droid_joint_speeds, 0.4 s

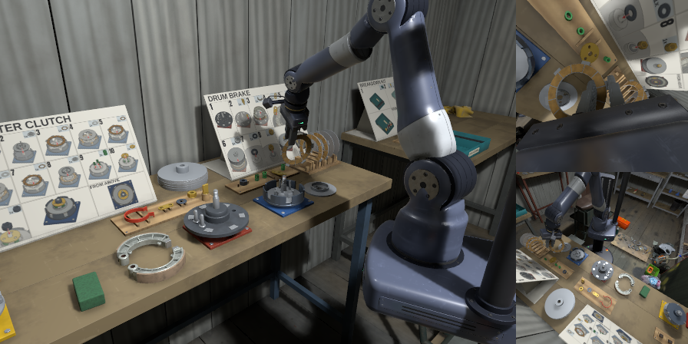R joints 29 31 86 -16 44 117, 494 -289 146, 20 -33 -92, 65 -66 37, 22. Torso joints 499. Base. Camera 118 814 517, 37 -84 -39, -91 -41 1

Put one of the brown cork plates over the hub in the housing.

[0.25, -0.11, 0.28, 1.60, 0.08, -1.06, 1.00, 0.000, 0.000, 0.000, 0.000]
